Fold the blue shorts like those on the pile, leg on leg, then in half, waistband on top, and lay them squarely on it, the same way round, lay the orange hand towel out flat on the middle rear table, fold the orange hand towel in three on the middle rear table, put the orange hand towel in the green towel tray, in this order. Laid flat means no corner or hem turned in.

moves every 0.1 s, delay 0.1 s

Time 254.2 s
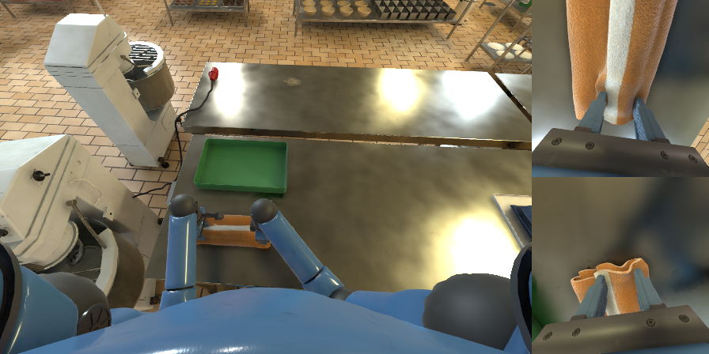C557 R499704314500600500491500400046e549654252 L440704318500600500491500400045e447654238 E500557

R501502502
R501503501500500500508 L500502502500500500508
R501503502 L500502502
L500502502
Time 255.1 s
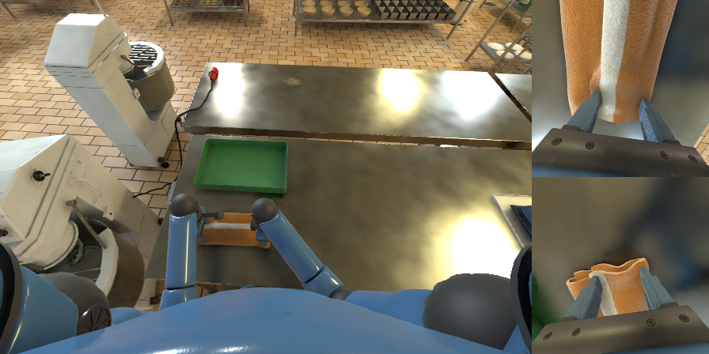C557 R499705315499600501491501400061e549654252 L441705319500600501491501400062e447654239 E500557

R499491503 L500492502
R499491503500500500496 L500492502499500500497
R498493504500499500500 L499493504499499500500
R497496507499498499491 L499495506500498500489
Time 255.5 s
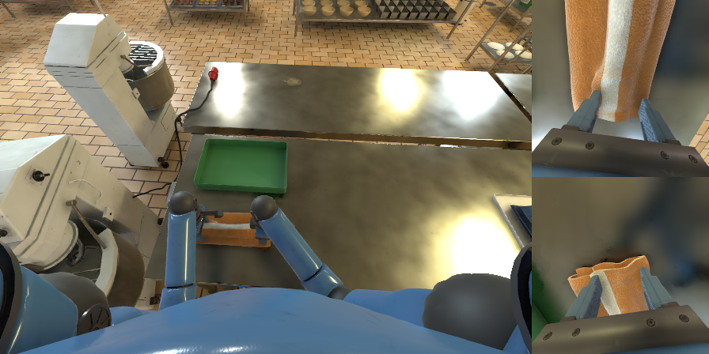C557 R499701315500600501491501400062e548654252 L441701319500600500491500400062e447654240 E500557

R495498511499498499500 L499497508500498500500
R494499514500498500496 L498499511500498500500
R495499513500497500500 L498500511500498500500
R496501509 L499502508499498500500
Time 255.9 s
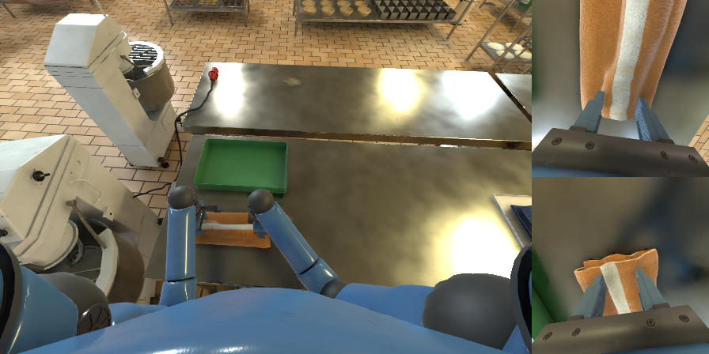C557 R497700320500600500494500400049e545653257 L440700322500600500494500400051e447654244 E500557

R498505506500499500500 L500505505
R499508503 L501508502500500500497
R499509502 L500509500
R500509501 L500509500
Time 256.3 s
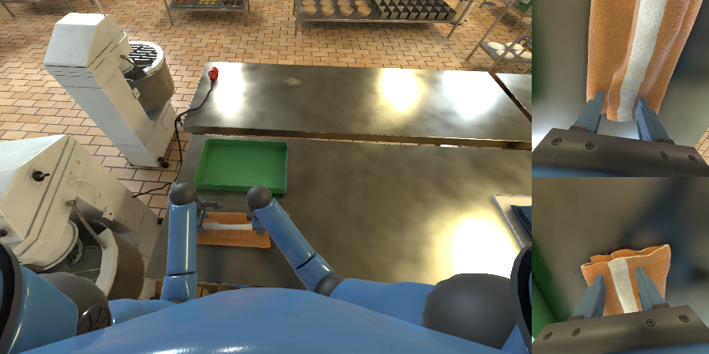C557 R496702323501600499496499400049e544652259 L440702325500600499496499400051e447654246 E500557

R500506500
L500502500
R500501500
hold
hold
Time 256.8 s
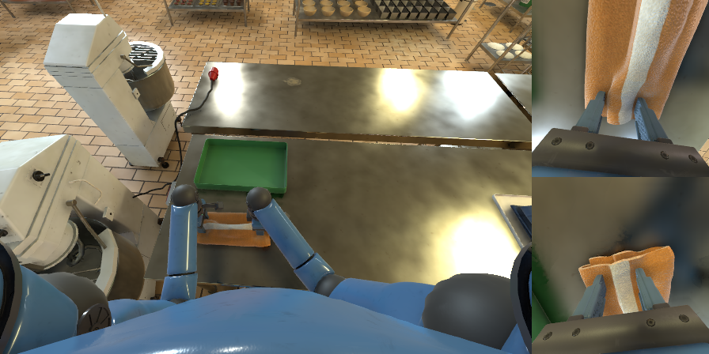C557 R496705323500600500496500400049e543652260 L440704325500600499496499400048e447654247 E500557

hold
R500503500 L500504500
R500506500 L500506500
L500505500
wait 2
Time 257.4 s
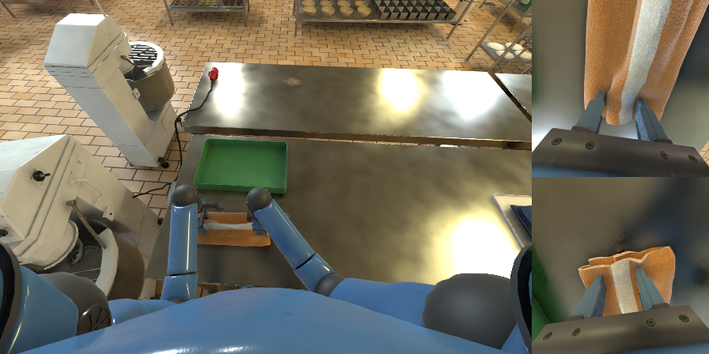C557 R496705323500600500496500400049e543652260 L440705326500600499496499400048e446654247 E500557

R500504502500500500507 L500504501500500500507
R500504503500500500513 L500504503500500500514
R500503504 L500504504
R501503505500500499519 L500504505501500500520
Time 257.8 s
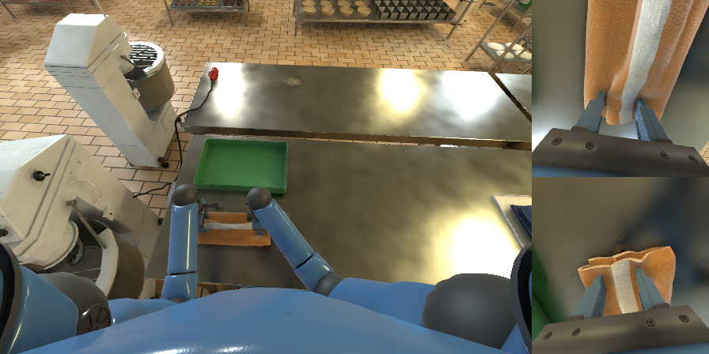C557 R496705324500600499496499400049e543652261 L440705326500600499496499400048e446654248 E500557

R501503506 L500504505
R500503505500500500517 L500503505500500500507
R500503504 L500503505
R501503503500500500506 L500502503500500500506
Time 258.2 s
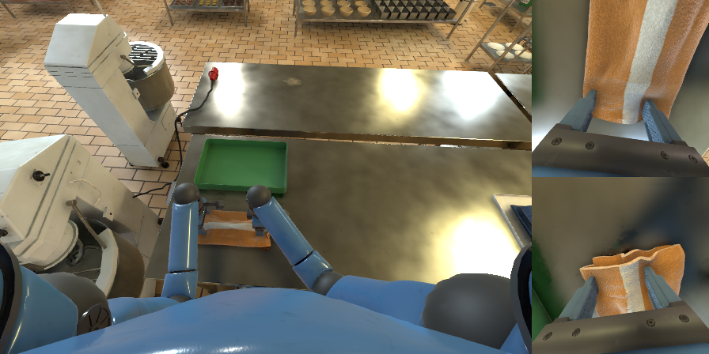C557 R496705325501600499496499400075e542652262 L440706327500600499496499400074e446654249 E500557

R501503504 L500502503
R501503504 L500503504
hold
L500502502
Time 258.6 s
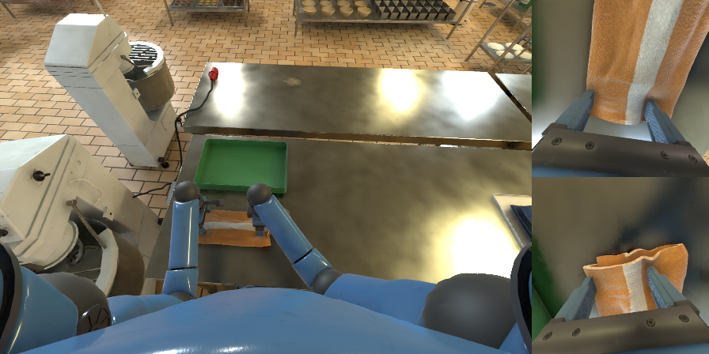C557 R496706327500600498496498400081e542651263 L440706329500600499496499400081e446654251 E500557

hold
hold
R500497502 L500497501
R501492502 L500492501
R501490502 L500490501
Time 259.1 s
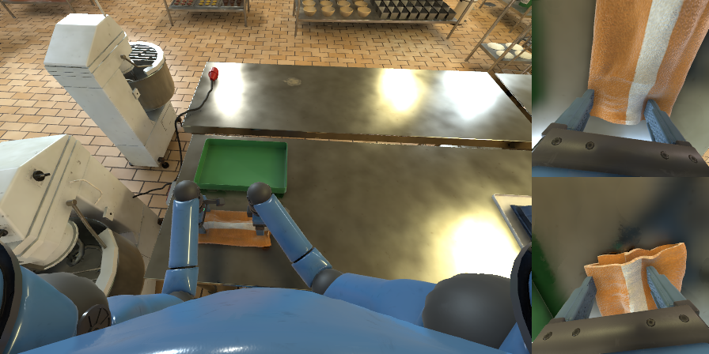C557 R496704327500600498496498400081e542651263 L440704329500600499496499400081e446654251 E500557

R500491500501500500495 L500490500501500500494
R499493497503500500500 L500492497503500500495
R500495492505500500489 L500495493504500500489
R499497486505500500500 L499497487505500500500
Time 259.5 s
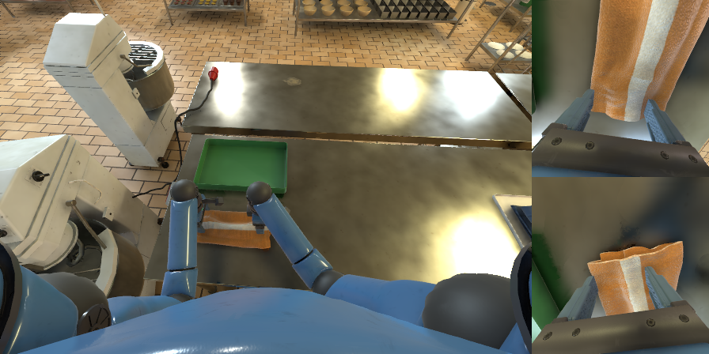C557 R496701326500600501496501400070e542652261 L440701328500600501496501400080e446654249 E500557

R499498481505501500494 L499498482505500500483
R498498479505501500500 L499499479505500500500
R498499479505500500497 L498499480505501500480
R498501482504500500500 L498500482504501500500
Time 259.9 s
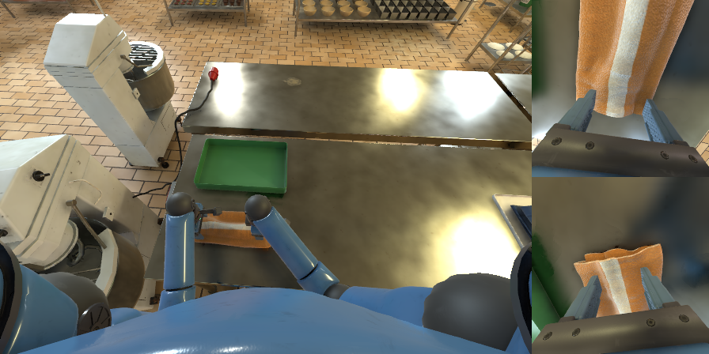C557 R495700318501600509495510401061e547653254 L439700320500600509496509401068e447654238 E500557

R499502486503500500500 L499502486503500500500
R499505489502500500500 L500505489
R499509491 L500508492
R500510493 L500510493500500500500
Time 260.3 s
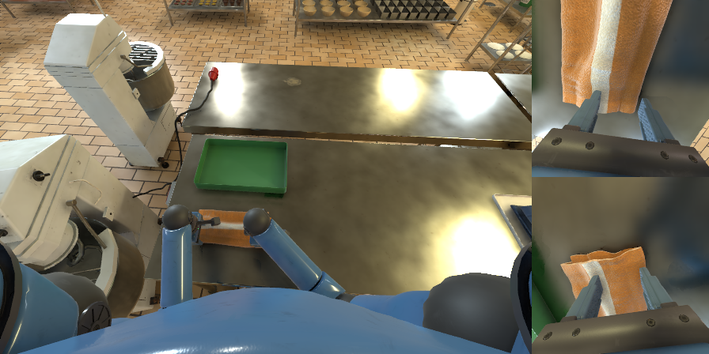C557 R495702312501599514495514401061e551654249 L439701314500599513495513401060e449653229 E500557

R500509495 L500510495
R500506497 L500506496
hold
hold
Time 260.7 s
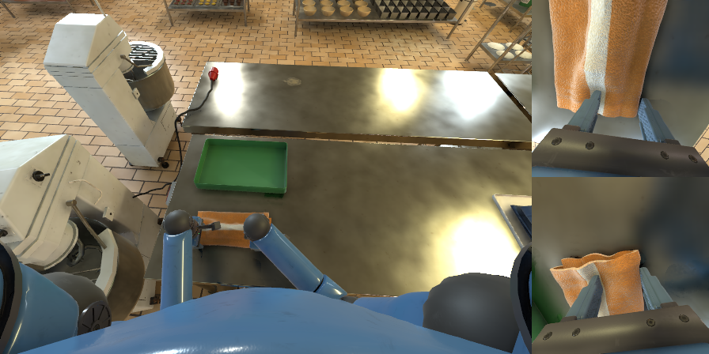C557 R495705310501599514495514401061e552654247 L439705312500599513495513401061e449652226 E500557

hold
R499501496 L500502498
R499503492 L499503496
R500505494 L499505496
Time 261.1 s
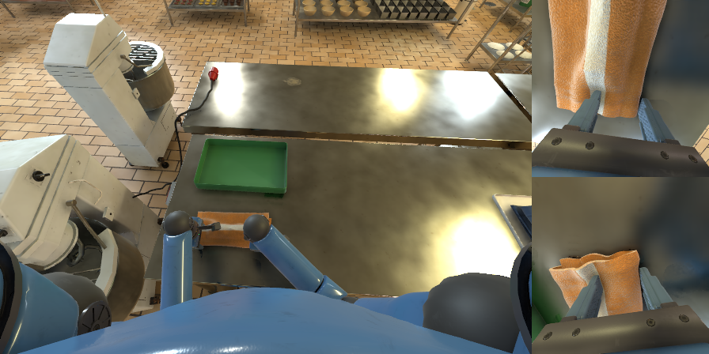C557 R494705309501599514495514401061e552654247 L439705312500599513495513401061e449652225 E500557

R500506498 L500507498
R500505500499500500497 L500506499
R500503500499500500509
hold
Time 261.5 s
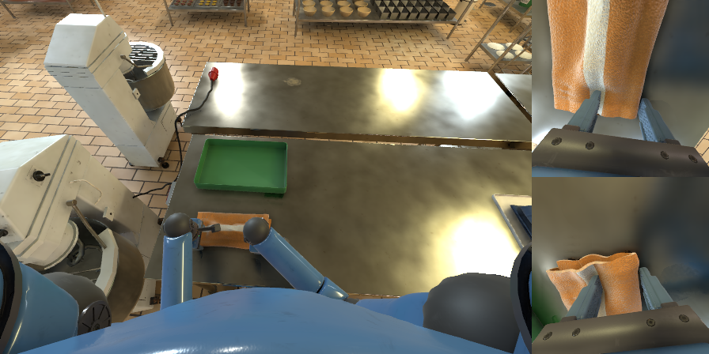C557 R494706309500599514495514401061e553654247 L439706312500599514495514401061e449652225 E500557

hold
hold
hold
hold
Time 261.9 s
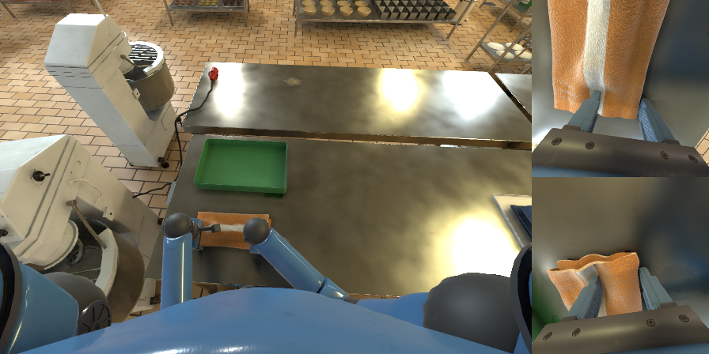C557 R494706308500599514495514401060e553654247 L439706312500599515495515401061e450652224 E500557

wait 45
R500502501499500499490 L500504500498500500492
R500502503499500499490 L500503501498500500484
R500502503499500500490 L500503502
R500502504 L500503503499500500476
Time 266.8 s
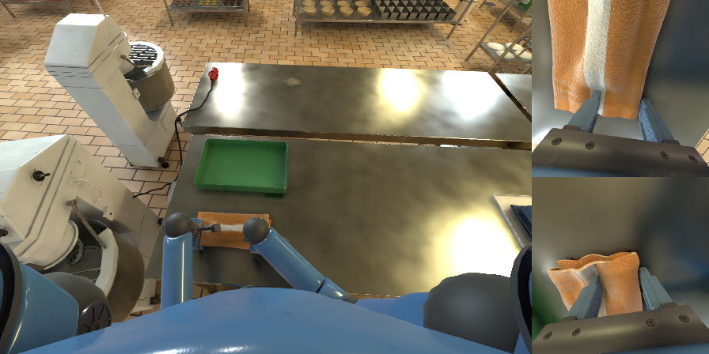C557 R494706309501599514495514401060e552654247 L439706312500599514495514401060e449652225 E500557

R500502504 L500503503
R500502504499500500490 L500503504498500500490
R500502504499500500490 L500503504498500500490
R501502503499500500490 L500503502499500499490
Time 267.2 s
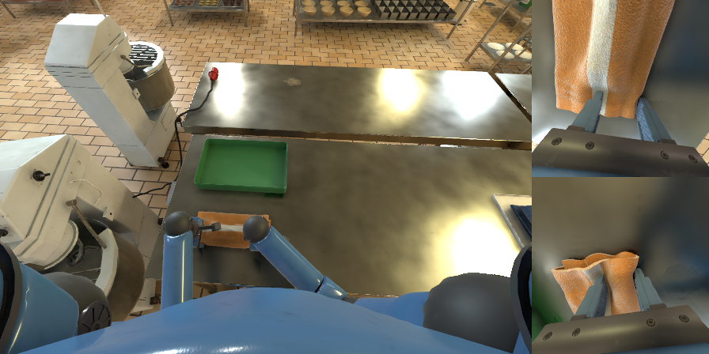C557 R494706310501599515495515401041e552654247 L439706314500599514495514401047e449652226 E500557

R501502503499500500490 L500503501499500499490
R500503502499500500490 L500503502499500500490
R500502503499500500490 L500503503499500500490
R501502503499500499490 L500503502498500500490
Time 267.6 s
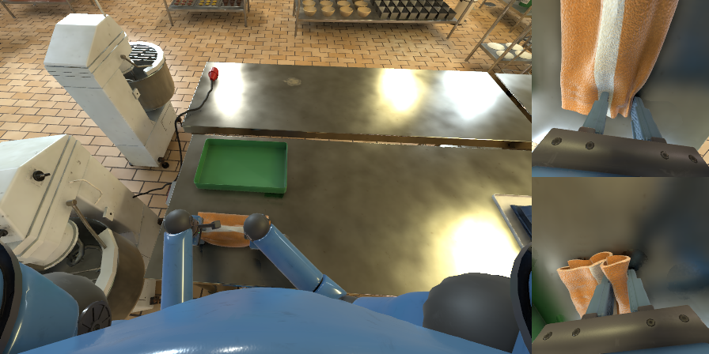C557 R494706311500599514495514401024e552654248 L439705315501599515495515401031e449652227 E500557

R501503504499500499490 L500503503498500500490
R500503504499500500491 L500503504499500500490
R500502503499500500491 L500503503499500500490
R500502502499500500492 L500504501499500500490
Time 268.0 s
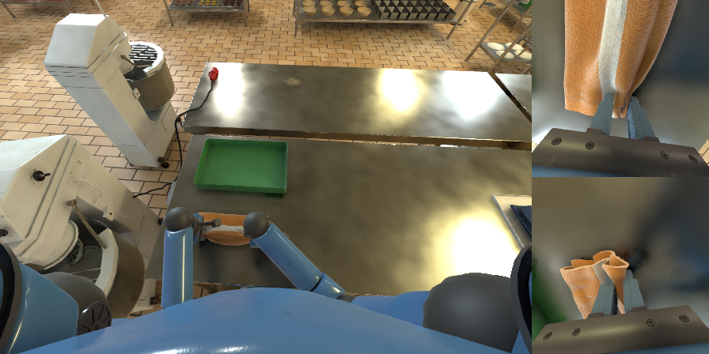C557 R494706313501599514495514401015e551654249 L439705316501599514495514401022e449653229 E500557

R500503502500500500492 L500504501499500500490
R500503502500500500493 L500504500499500500490
L500504501500500500490
L500504501499500500491
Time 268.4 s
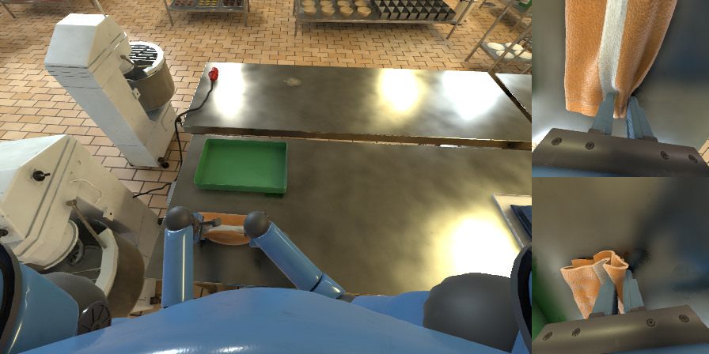C557 R494706313500599514495514401014e551654249 L439705316501599514495514401019e449653229 E500557

L499504500499500500491
L499504500499500500491
L500504501499500500491
L500504501499500500492
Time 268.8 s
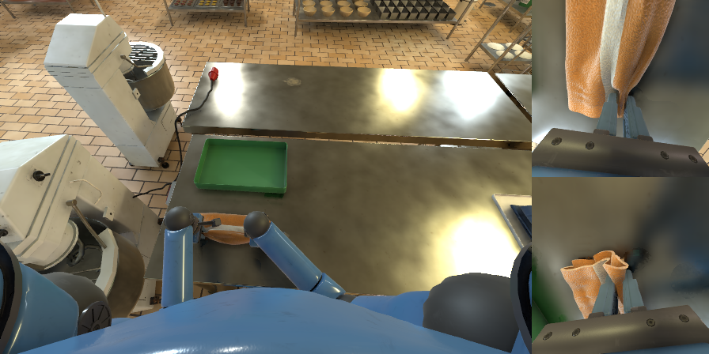C557 R494706313500599514495514401014e551654249 L439705316501599514495514401015e449653229 E500557

L499504500500500500492
L499505500500500500492
hold
hold
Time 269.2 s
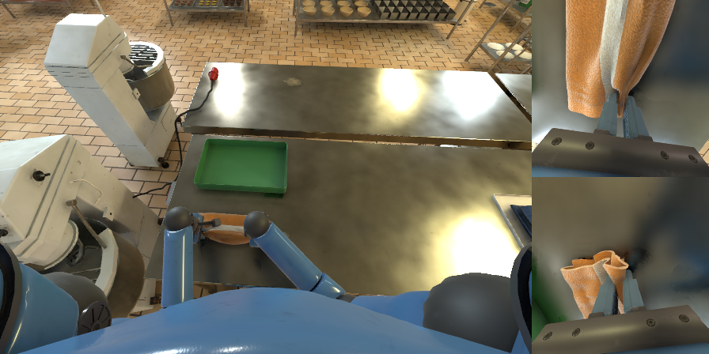C557 R494706313500599514495514401014e551654249 L439705316501599514495514401015e449653229 E500557

R501496502500500499500 L500498502
R501489504 L500491503500500500500
R501484506501500499500 L500485506502500500500
R501480508502500500500 L500481507503500500500
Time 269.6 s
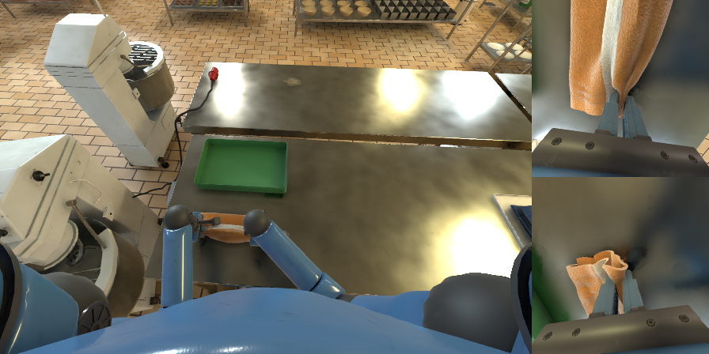C557 R495702313501599515495515401014e551654249 L439702316501599514495514401013e449653229 E500557

R501477508503500500500 L500477508503500500500
R501475509503500500500 L501475510503500500500
R501473512503500500500 L501473513503500500500
R502471515504500499500 L501472515503500500500
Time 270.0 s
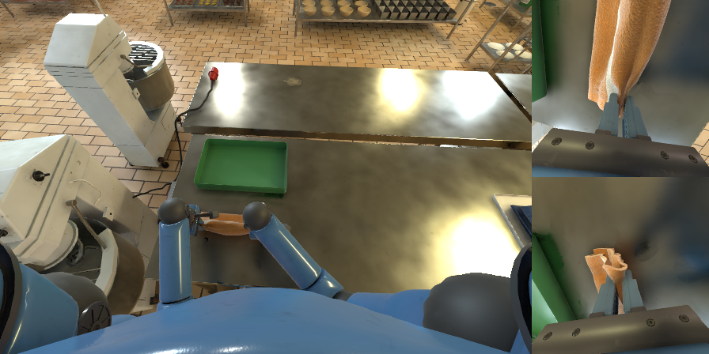C557 R495692317501598519495519402014e549654250 L439692321501598519495519402013e448653232 E500557

R502472518504500499500 L501472518503500500500
R502475520503500500500 L501474520503500500500
R503479522502500500500 L501479522
R503484522 L501485522501500500500
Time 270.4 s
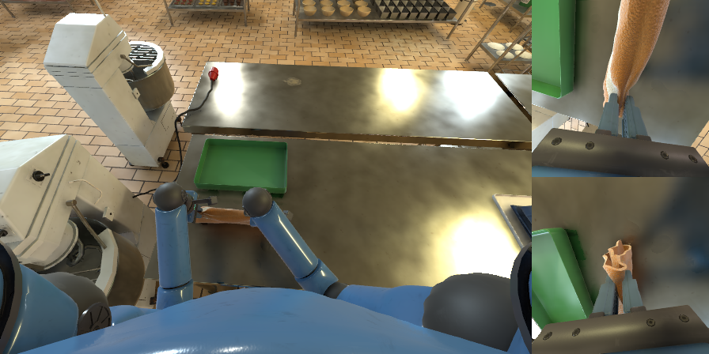C557 R496680325501597523495523403014e545653255 L440680328501597523495523403012e447654240 E500557

R503489522 L501489522
R503492522 L502492522
R502494520 L502494521
R502496517 L501496518
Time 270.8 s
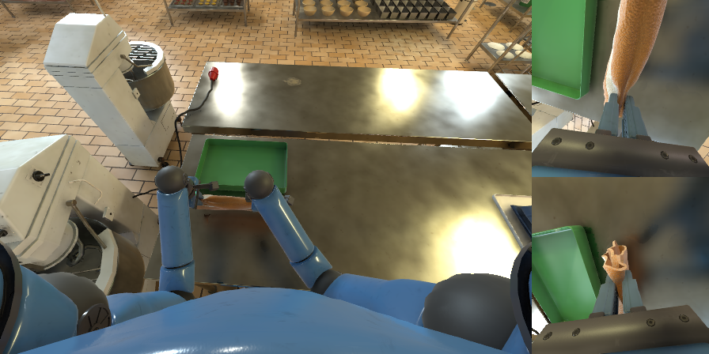C557 R497676335501597523494523403014e541651262 L441675338502597523495523403012e446654252 E500557

R501498510 L500498510
hold
hold
hold
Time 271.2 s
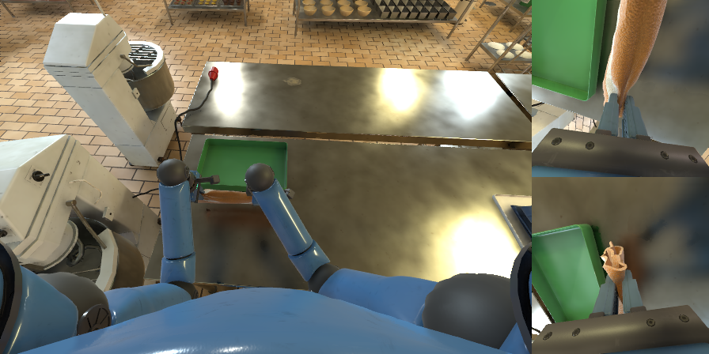C557 R498675339501597523495523403014e539650265 L441675342502597523495523403012e446653257 E500557

hold
hold
hold
hold
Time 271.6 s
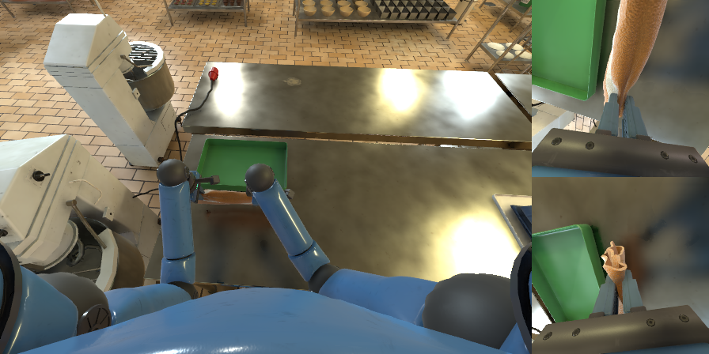C557 R498675339501597523495523403014e540650266 L441675342502597523495523403012e446653257 E500557

hold
hold
hold
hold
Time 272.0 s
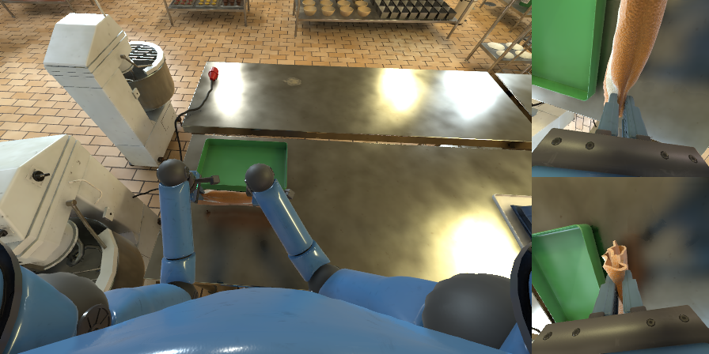C557 R498675339501597523495523403014e540650266 L441675342502597523495523403012e446653257 E500557

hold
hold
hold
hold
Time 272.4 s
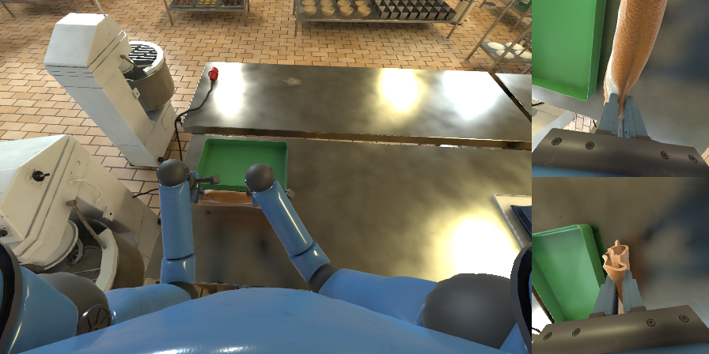C557 R498675339501597523495523403014e540650265 L441675342502597523495523403012e446653257 E500557

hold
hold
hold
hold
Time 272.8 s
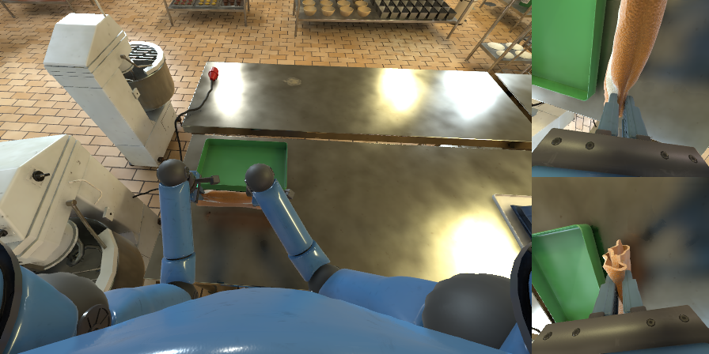C557 R498675339501597523495523403014e540650266 L441675342502597523495523403012e446653257 E500557

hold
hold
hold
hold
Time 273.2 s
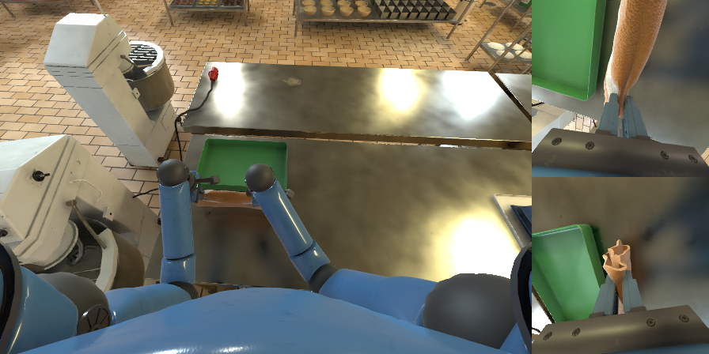C557 R498675339501597523495523403014e540650266 L441675342502597523495523403012e446653257 E500557

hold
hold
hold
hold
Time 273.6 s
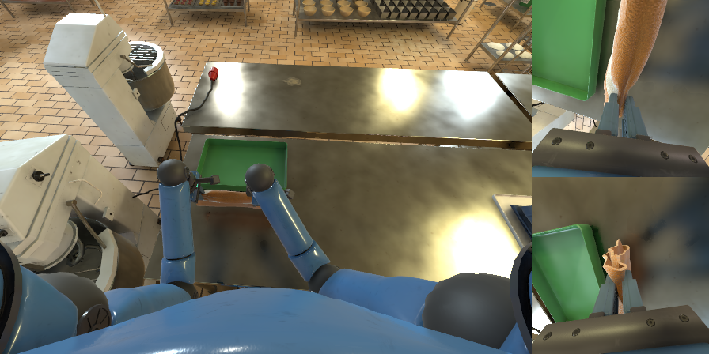C557 R498675339501597523495523403014e540650266 L441675342502597523495523403012e446653257 E500557

R500505499 L500505499
R500510498 L499510498
R500513496499500500500 L499513496
R500514494 L499514494499500500500
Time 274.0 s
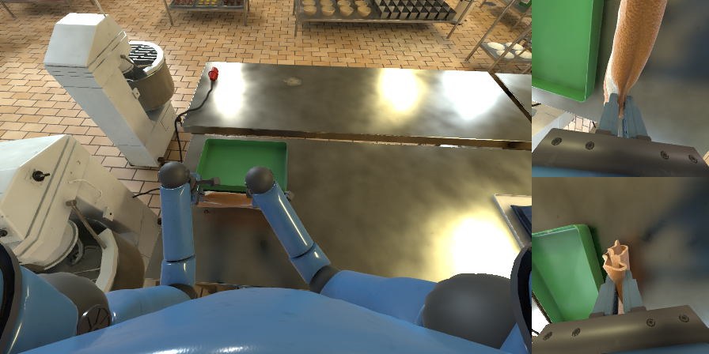C557 R497678338501597523495523403014e540651265 L441678341502597523495523403012e446654256 E500557

R500515492 L499515492
R500515490500499500500 L499515490
R499515486499499500500 L499515486500500501500
R499515481499500500500 L498515481499500501500
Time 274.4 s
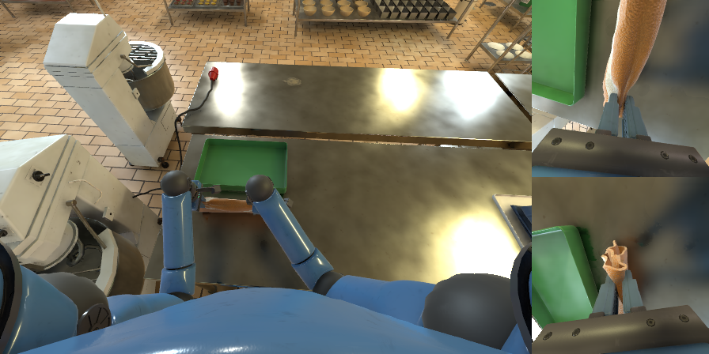C557 R497685334501598522495522403014e542652261 L441685337502598521495522402012e446654251 E500557

R499515477 L498515478
R498515476499500500500 L498515476499500500500
R498515477498500500500 L498516476498500500500
R498516478497500500500 L498517478497500500500
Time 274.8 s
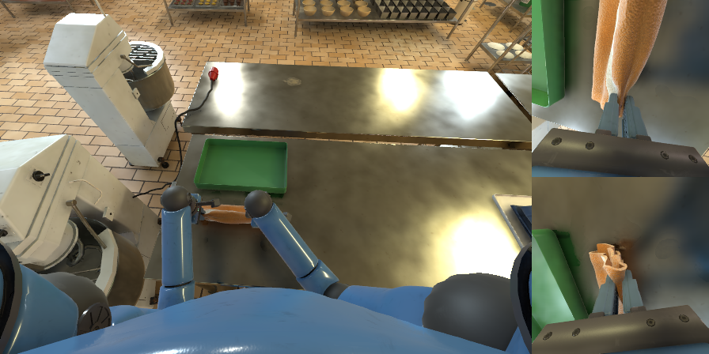C557 R496692325501598520495520402014e546653255 L440692328501598520495520402012e447654241 E500557

R498517479497500500500 L498517479497500501500
R498516480497500500500 L498516480497500501500
R498514480497499500500 L499514481
R498511482 L499511482498500500500
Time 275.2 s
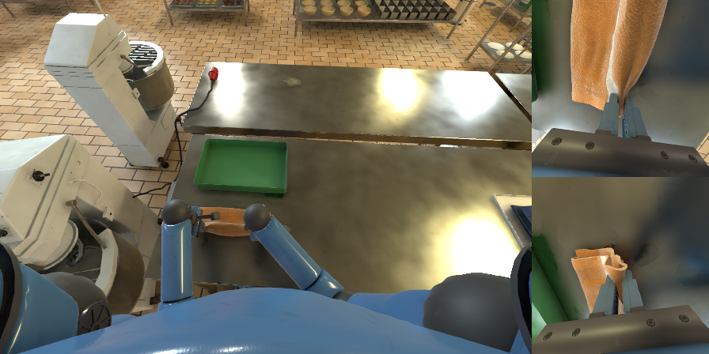C557 R495699315502599516495516401014e549654250 L439699319501599516495516401012e448653232 E500557

R498509484498500501500 L499509484498500500500
R498508486 L499508486
R499506488 L499506488
R500505491499500500500 L499505490499500500500
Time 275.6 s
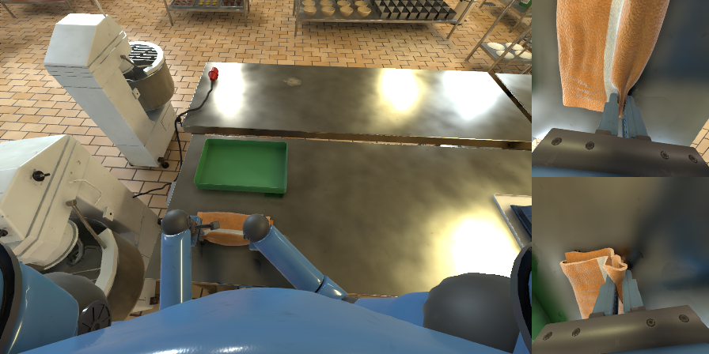C557 R494703309501599515495515401014e552654247 L439703312501599514495514401012e450652226 E500557

R499503495
R500501498 L500502498
hold
R500500500
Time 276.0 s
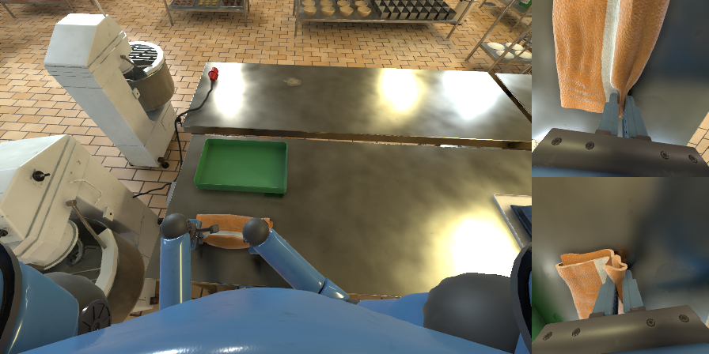C557 R494704307501599514495514401014e553654246 L438704310501599514495514401012e450651223 E500557

R500500499499500499510 L500501499499500500510
R500501498499500499508 L500501498499500500509
R499501496500500500516 L499502496499500500517
R499501495 L499502495
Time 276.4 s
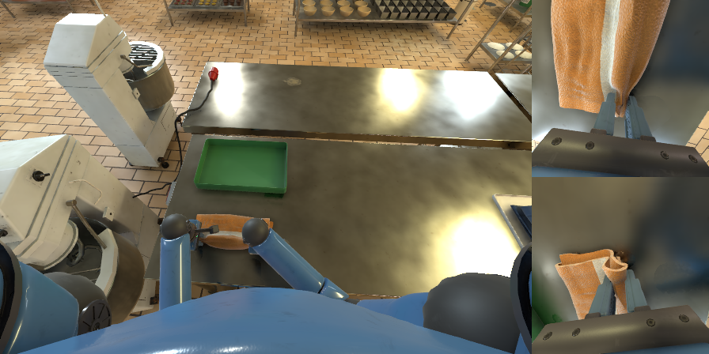C557 R494704306501599514495514401024e553654246 L438704309501599514495514401023e450651223 E500557

R500501496500500500514 L500501495499500501515
R500501496 L500501495
R500501495499500500517 L500501495500500500524
R500501495 L500502495
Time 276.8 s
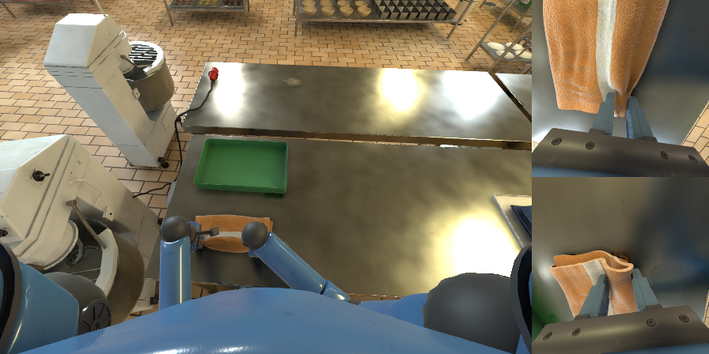C557 R494705304501599514495514401044e554654245 L438704307500599513495513401022e450651221 E500557

R499501495500500500508 L500502495500500500532
R499501495 L499501496
R500501496500500500508 L499501496500500500518
R500502496 L500502496
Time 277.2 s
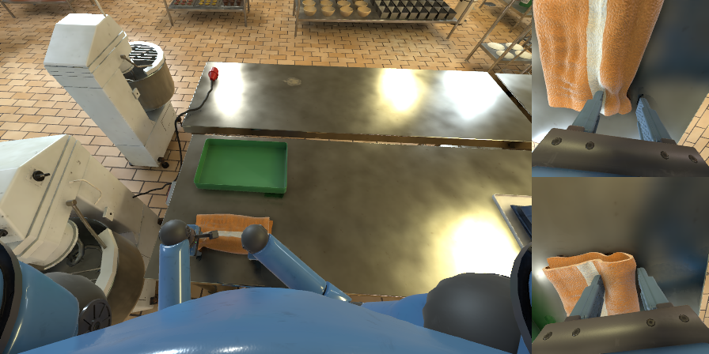C557 R494705302501599514495514401060e555654244 L438705305501599513495513401060e451650219 E500557

R499501496 L500502496
hold
R500501499
hold
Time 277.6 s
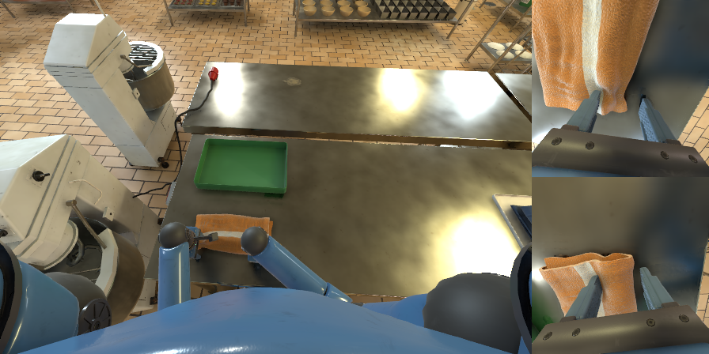C557 R494706301501599514494514401062e556654244 L438705304501599514495514401063e452650217 E500557

hold
R500494500 L500494500
R500488500 L500488500
R500486501 L500488501
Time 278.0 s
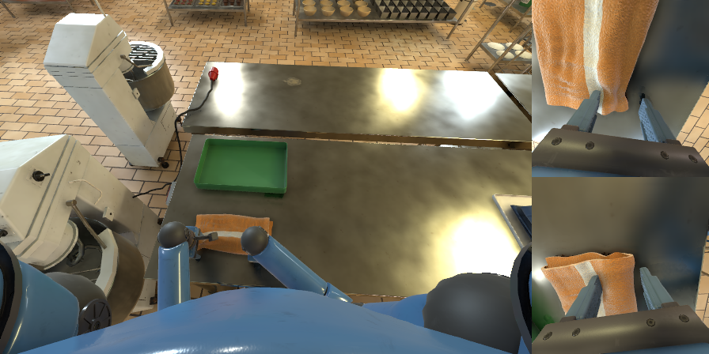C557 R494704301501599514495514401062e556654244 L438703304501599513495513401062e452650217 E500557

R500488502 L500490502499500500500
R500492505498500500500 L500493506498500500500
R500495509496500501500 L500496511496500500500
R500497515496500501500 L501498517495500500500
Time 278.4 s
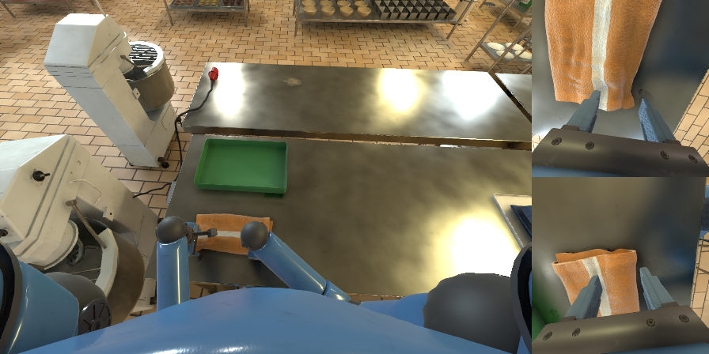C557 R494700303501599512495512401062e554654245 L438700306501599511495511401062e451650220 E500557

R501499520495500500500 L502498521495501500500
R501499523495500500500 L502499523495501500500
R502499524495501500500 L502499524495500500500
R502499521496501500500 L502499521496500500500
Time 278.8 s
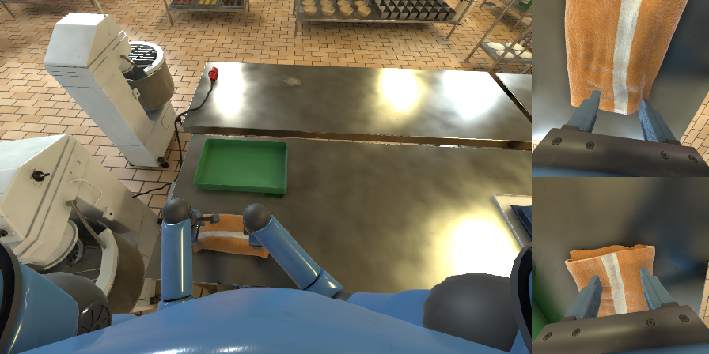C557 R494699311500600504494504400062e549654250 L439699315501600504494504400062e448653232 E500557

R501500517497500500500 L502500517497501500500
R501504512498500500500 L502504512
R501508509 L501508509
R501511506 L501511507500500500500
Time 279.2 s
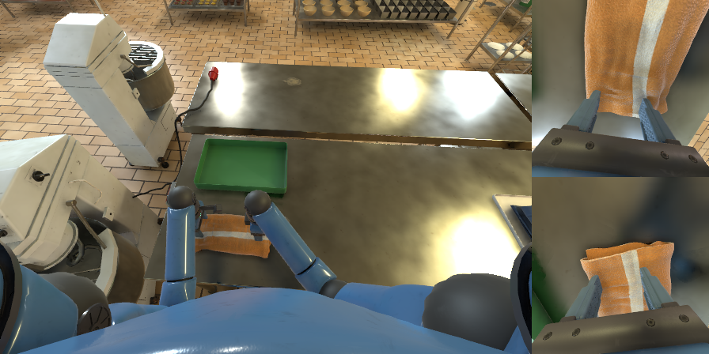C557 R495700318500600499494499400062e545653256 L440700322500600500493500400062e447654243 E500557

R500510505 L501511505
R500506503 L500506503
hold
L500500500
